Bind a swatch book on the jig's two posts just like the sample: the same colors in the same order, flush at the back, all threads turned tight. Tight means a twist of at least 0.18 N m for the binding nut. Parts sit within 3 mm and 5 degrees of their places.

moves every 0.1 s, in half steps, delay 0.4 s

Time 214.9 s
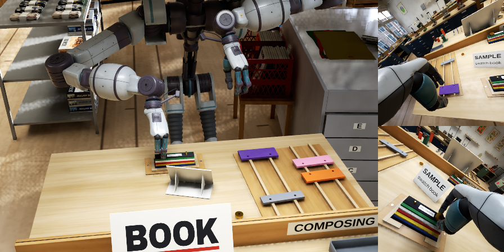C530 R473740607500600501512501401009t517538653i525578654m509555587e366687687 L544690642500600500451500587038t521471653i530413655m506413655e638617705

hold
R500502500
Ri499500500m500500503
Rt500499500m499499506
Rm500499505
Rt500498501i500502501m500501501
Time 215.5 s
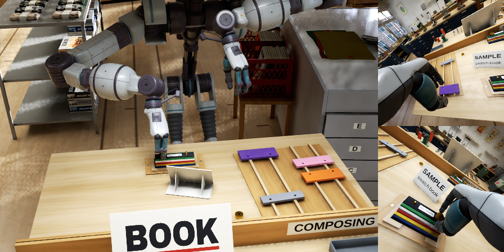C530 R473740607500600501512501401016t521533653i524583654m509555587e367687686 L544690642500600500451500587038t521471653i530413655m506413655e638617705

Rt500490503i500512503m500500508
Rt500479503i503523504m498513537
Rt500465500i508535500m497540557
Rt500464497i507531497m500564551
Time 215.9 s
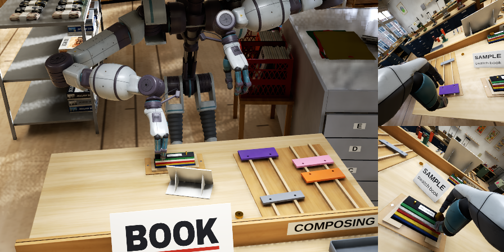C530 R473740607500600501512501401016t521533653i523583654m509554592e367688686 L544690642500600500451500587038t521471653i530413655m506413655e638617705

Ri508522495m502558525
Rt500487497
Rm502519500
hold
